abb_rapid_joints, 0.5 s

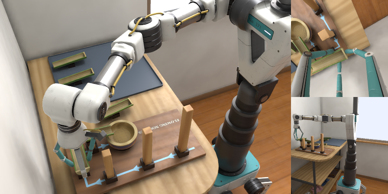R joints 89 -6 -81 44 80 -95 21, 722 74 939, 1 -2 -100, 88 48 0, 45, tips 0 -30 199, 24 14 199, -26 14 199. Torso joints 339. Base. Camera 731 590 1726, -28 -64 -71, -92 40 0
MoveAbsJ [89.5,-6.4,-81.3,44.1,80.1,-94.6,21.0], vmax, fine, tool0;
g_MoveTo 45.4;
Set_thumb [0.0,-29.6,199.2];
Set_index [24.4,14.0,198.9];
Set_middle [-25.7,14.5,199.4];
Set_torso [338.7];
Set_base [0.0,0.0,0.0];

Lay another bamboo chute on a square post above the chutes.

MoveAbsJ [89.5,-6.6,-81.3,43.8,80.1,-94.6,20.9], vmax, fine, tool0;
g_MoveTo 52.2;
Set_thumb [0.0,-32.5,199.2];
Set_index [27.3,16.0,198.9];
Set_middle [-28.5,16.2,199.7];
Set_base [0.2,0.0,0.0];
